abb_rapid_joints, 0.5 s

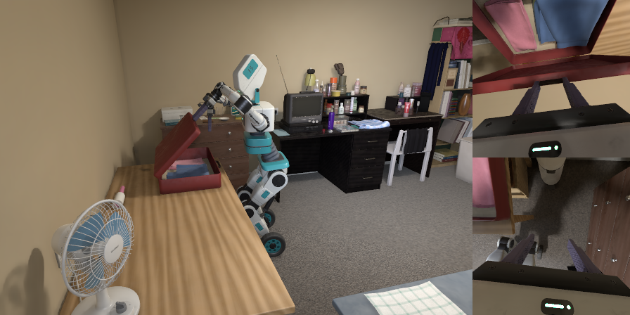R joints 102 61 -82 118 -79 102 -123, 397 -266 192, 7 0 -100, 2 -100 0, 88. L joints 140 49 -98 119 89 -90 -104, 480 217 387, 71 11 -70, -15 99 0, 60. Torso joints 260. Base. Camera 362 2124 783, -7 -94 -34, -100 8 -2
T_ROB_R: MoveAbsJ [102.4,61.4,-81.7,117.8,-78.9,101.9,-123.2], vmax, fine, tool0;
T_ROB_R: g_MoveTo 87.9;
T_ROB_L: MoveAbsJ [140.5,49.1,-98.1,119.4,88.5,-90.3,-103.8], vmax, fine, tool0;
T_ROB_L: g_MoveTo 59.9;
Set_torso [260.0];
Set_base [0.0,0.0,0.0];

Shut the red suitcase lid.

T_ROB_R: MoveAbsJ [102.4,61.5,-81.7,118.0,-78.9,101.9,-123.2], vmax, fine, tool0;
T_ROB_L: MoveAbsJ [140.7,50.4,-97.8,125.4,86.9,-90.5,-99.0], vmax, fine, tool0;
T_ROB_L: g_MoveTo 53.7;
